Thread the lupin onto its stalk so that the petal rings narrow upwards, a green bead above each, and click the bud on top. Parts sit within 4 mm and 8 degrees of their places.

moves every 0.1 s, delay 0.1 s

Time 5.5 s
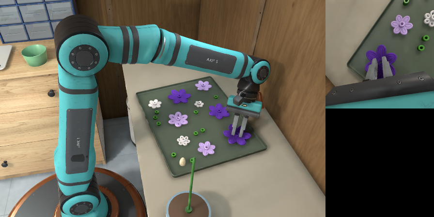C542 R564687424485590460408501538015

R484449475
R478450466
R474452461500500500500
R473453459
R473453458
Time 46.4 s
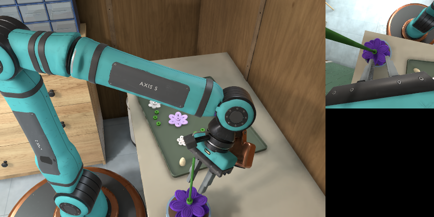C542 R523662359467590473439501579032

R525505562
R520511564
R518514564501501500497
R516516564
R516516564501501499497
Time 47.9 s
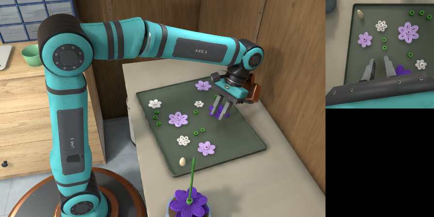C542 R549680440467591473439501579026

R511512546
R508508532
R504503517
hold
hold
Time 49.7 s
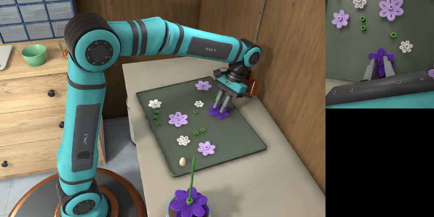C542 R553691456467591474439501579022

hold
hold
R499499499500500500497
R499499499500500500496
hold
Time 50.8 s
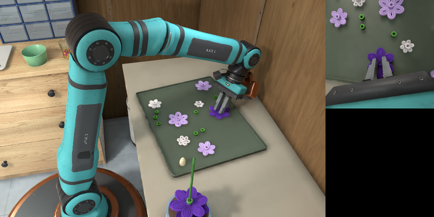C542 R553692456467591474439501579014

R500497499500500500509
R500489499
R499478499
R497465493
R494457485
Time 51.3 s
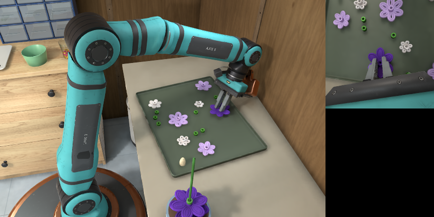C542 R553686456467591474439501579014

R489456471
R485459460
R483462452
R482463448
R482462447
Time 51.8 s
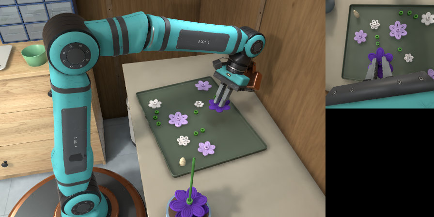C542 R547669440467591474439500579014

R481462447
R481462447
R481462447
R481462447
R481463447
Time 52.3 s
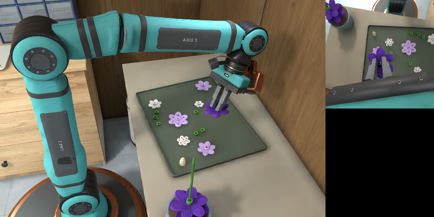C542 R540653417467591474439500579014

R481463447
R481462447
R481462447
R481461447
R481462447
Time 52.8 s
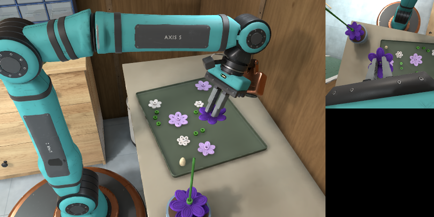C542 R532637394467591474439500579014

R481462446
R481464446
R481465446
R481468446
R482472449
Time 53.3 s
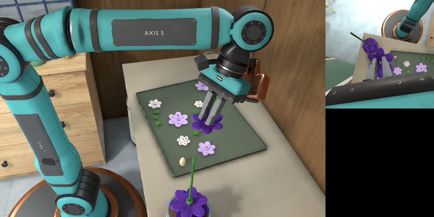C542 R524622371467591474439500579014

R485480458
R489486470
R494493484
R497496493
hold
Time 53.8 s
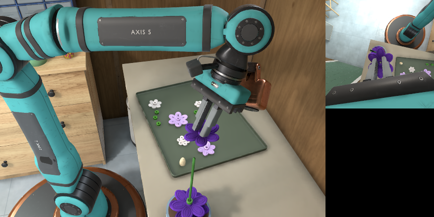C542 R520617359467591474439501579014

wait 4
R498499501
hold
hold
R495500492
R492501483
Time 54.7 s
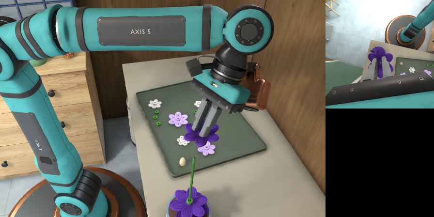C542 R520617359467591474439501579014

R487502472
R486502469
R488506474
R492509483
R496512493
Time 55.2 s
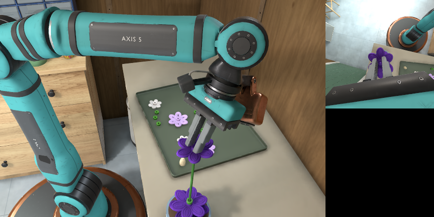C542 R515619348467591474439500579014

R498514498
R499519500
R499527500
R499538500
R498547501
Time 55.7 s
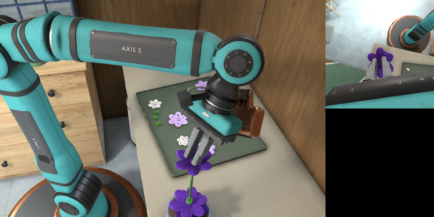C542 R515629347467590473439501579014

R498553501
R498555502
R498555501
R498554501
R498548501
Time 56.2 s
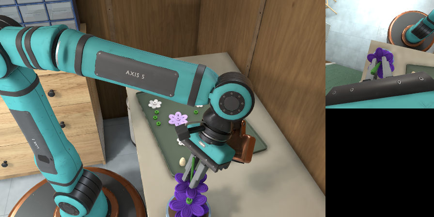C542 R515652347467590473439501579014

R498540502
R498527502
R498517502
R499508501
R499504501501500500511
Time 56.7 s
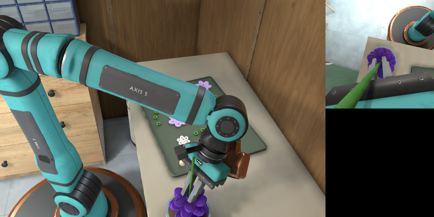C542 R515664347467590473439501579014

hold
hold
hold
hold
hold
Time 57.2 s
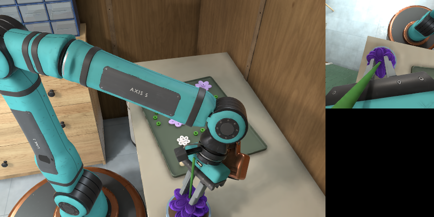C542 R515664347467591474439501579025

R501493506500500500507
R504488514
R514483527
R523484538
R530489550
R528497559
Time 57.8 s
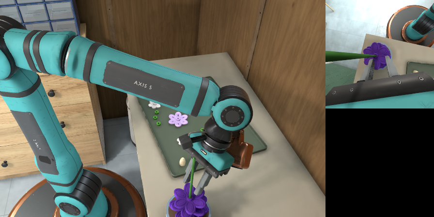C542 R521659357467591474439501579032

R520508564
R511518566
R504524566
R500527566501500499497
R499529566501500499496
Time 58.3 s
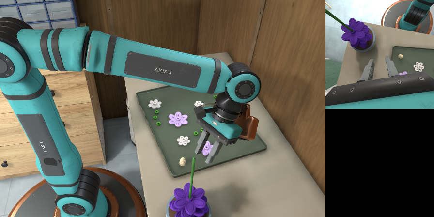C542 R528665384467590473439501579032

R499530566
R499530566
R499530565501501500497
R498529564
R499527560
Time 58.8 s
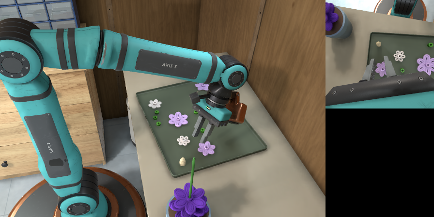C542 R528677411467590473439501579025

R499522548
R499515534
R499508519
hold
hold
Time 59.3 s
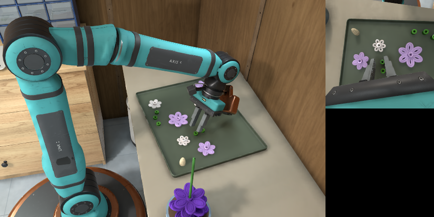C542 R528685428467591473439501579025

hold
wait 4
R500499499
hold
hold
hold
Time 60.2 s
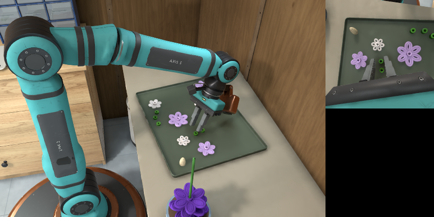C542 R528685428467591474439501579025

R499506500500500500497
R498512499
R498517499
R498516499
R499514500
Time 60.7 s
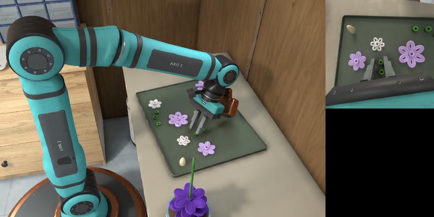C542 R528690428467591474439501579022

R499510500
R499506500
hold
hold
R500499500500500500497
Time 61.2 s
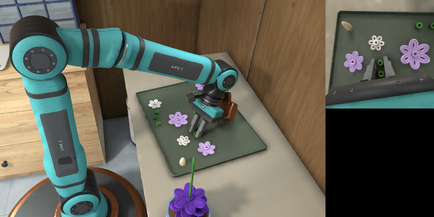C542 R528693428467591474439501579022

R500499500500500500496
hold
R499499499500500500497
hold
hold
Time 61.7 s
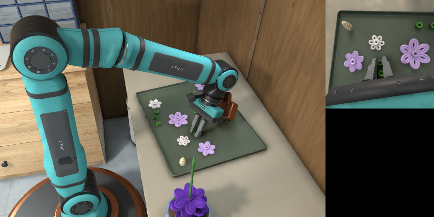C542 R528693428467591474439501579016

R499499500
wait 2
R499489500
R499478498
R498462493500499499500
R497453484
R495449472500497500500
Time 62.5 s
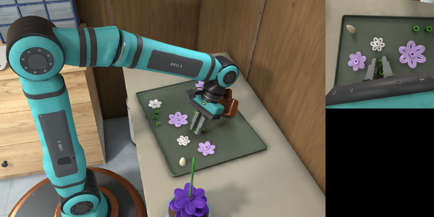C542 R528685427467591474439501579016

R494450461500496500500
R493452455500495500500
R492453453499496500500
R492453452499496500500
R492454452499495500500
